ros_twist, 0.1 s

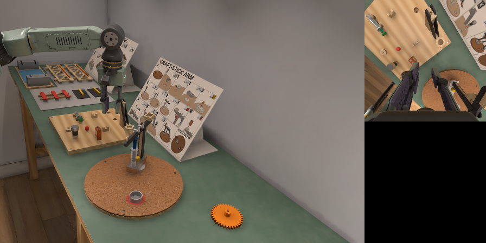R 686 51 137, 3 2 -100, 57 -82 0, 30. Base. Camera 82 -665 560, 74 51 -44, 61 -78 13

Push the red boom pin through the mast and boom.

twist: {linear: {x: -0.038, y: 0.189, z: -0.131}, angular: {x: -0.06, y: 0.06, z: 0.28}}
gripper: {position: 0.030}
cmd_vel: {linear: {x: 0.000, y: 0.000}, angular: {z: 0.00}}
